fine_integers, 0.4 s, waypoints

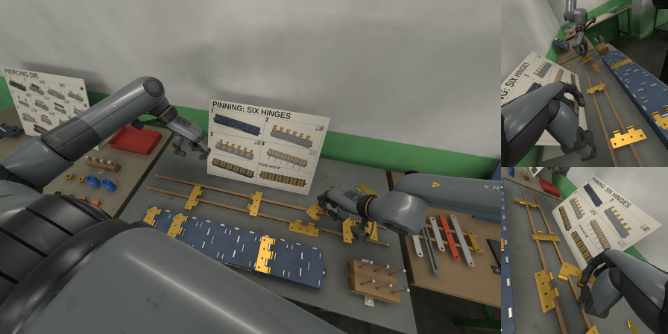R 445 -79 101, -3 9 -100, 63 77 5, 0, tips 17 36 108, 24 53 110, 6 45 65, -13 42 58. L 399 379 178, -21 -6 -98, -36 93 2, 30, tips 17 -15 108, 27 -78 109, 6 -44 75, -13 -40 67. Base. Head 26 54. Camera 116 32 675, 53 26 -81, 44 -90 0
44489,-7852,10146,-10346,-29019,-1078,0,1666,3573,10772,2442,5274,10956,560,4487,6476,-1348,4227,5781,39877,37927,17806,5404,-28725,244,2972,1684,-1457,10832,2679,-7769,10924,560,-4390,7478,-1311,-4033,6668,0,0,0,4504,9400

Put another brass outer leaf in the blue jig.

37482,-7416,9608,-5869,-30071,-1146,0,2065,5374,9772,2342,3475,9456,560,4505,6440,-1346,4226,5749,39874,37941,17786,5409,-28731,247,2998,1694,-1494,10825,2688,-7752,10919,560,-4416,7502,-1326,-4078,6647,0,1,0,4508,9393
